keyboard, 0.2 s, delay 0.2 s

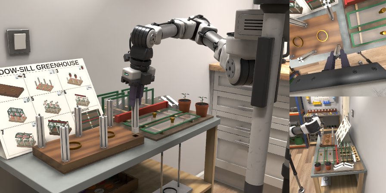R -30 291 1070, -12 99 12, 70 0 71, 17. Base. Camera 446, 0 25 97, 100 -1 0

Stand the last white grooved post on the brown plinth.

> d1 f7 x17
